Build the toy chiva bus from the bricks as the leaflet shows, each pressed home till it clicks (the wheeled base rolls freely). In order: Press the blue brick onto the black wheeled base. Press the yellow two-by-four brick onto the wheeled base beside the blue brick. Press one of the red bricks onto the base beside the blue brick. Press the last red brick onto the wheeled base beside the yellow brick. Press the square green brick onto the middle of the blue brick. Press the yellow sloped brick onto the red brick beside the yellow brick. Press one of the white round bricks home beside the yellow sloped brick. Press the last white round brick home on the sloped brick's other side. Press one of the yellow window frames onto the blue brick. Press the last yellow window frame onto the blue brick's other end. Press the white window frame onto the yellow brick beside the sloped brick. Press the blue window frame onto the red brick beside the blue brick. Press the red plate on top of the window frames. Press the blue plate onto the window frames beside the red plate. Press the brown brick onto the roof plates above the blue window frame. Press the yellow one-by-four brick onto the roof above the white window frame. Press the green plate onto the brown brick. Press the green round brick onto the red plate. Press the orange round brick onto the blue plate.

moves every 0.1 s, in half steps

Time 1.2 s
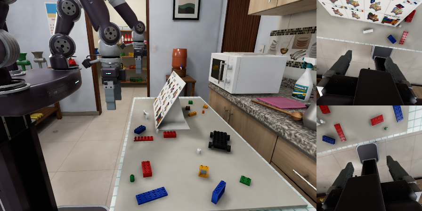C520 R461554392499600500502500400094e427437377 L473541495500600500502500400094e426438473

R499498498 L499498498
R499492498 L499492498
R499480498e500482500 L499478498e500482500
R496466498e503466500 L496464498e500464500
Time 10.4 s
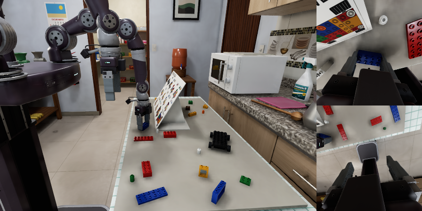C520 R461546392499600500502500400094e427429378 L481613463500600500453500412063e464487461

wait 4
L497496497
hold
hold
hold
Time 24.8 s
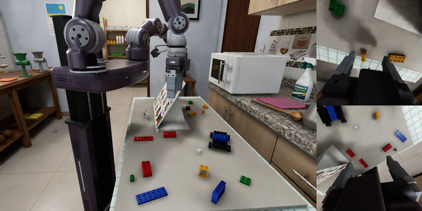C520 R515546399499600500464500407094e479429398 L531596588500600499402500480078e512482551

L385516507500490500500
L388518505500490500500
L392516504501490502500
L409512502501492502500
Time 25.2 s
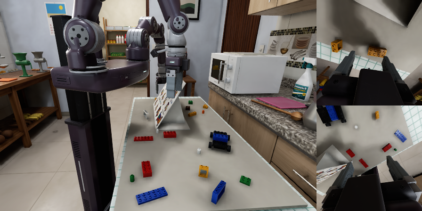C520 R515546399499600500464500407094e479429398 L508600588500600500404500473078e499481556

L432510501
L463504500501498502500
hold
L499498498
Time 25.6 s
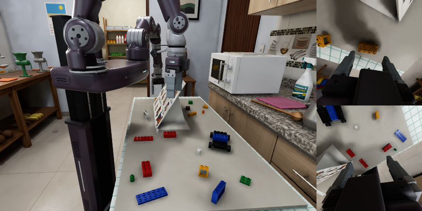C520 R515546399499600500464500407094e479429398 L501601588500600500404500472078e493481558

hold
hold
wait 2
L499498496
hold
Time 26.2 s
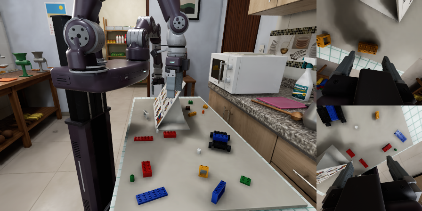C520 R515546399499600500464500407094e479429398 L501601588500600500404500472078e493481558

hold
hold
L505514496
L509530492
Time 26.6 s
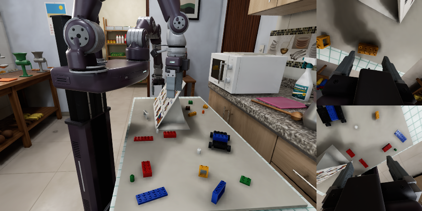C520 R515546399499600500464500407094e479429398 L502603588500600500404500472078e494482558

L511538491500502500500
L508538493
L503534495
L500528497
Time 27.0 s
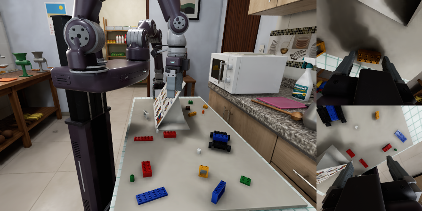C520 R515546399499600500464500407094e479429398 L503611587500600500404500473078e495489558

L499516498
L499504498
hold
L499498498500500500476
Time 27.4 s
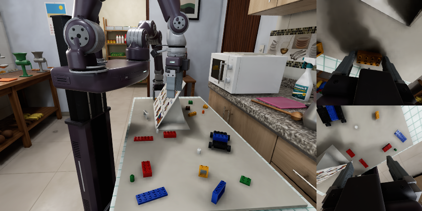C520 R515546399499600500464500407094e479429398 L503613587500600500404500473078e495492559

hold
hold
hold
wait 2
L506472498
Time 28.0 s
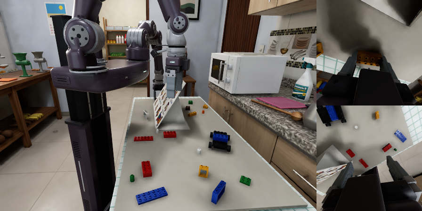C520 R515546399499600500464500407094e479429398 L503612587500600500404500473063e495492559

L517448498
L550444499500504500500
L582456497500508500500
L599462499500510500500
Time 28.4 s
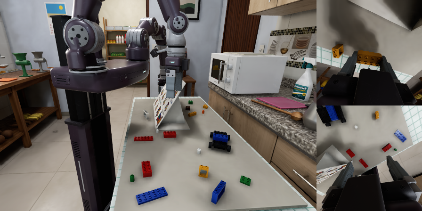C520 R515546399499600500464500407094e479429398 L516602587499600500403499476063e502484556

L604466498499510498500
L605468493499510498500
L603470488499510498500
L598472473500510497500
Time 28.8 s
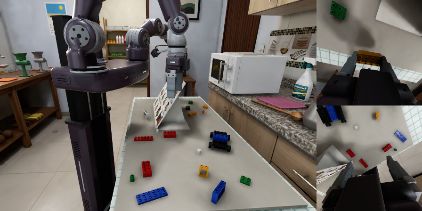C520 R515546399499600500464500407094e479429398 L539595586499600500401499484063e514483550

L590476457500510497500
L569486433
L548494408500506500500
L529498396500508500500
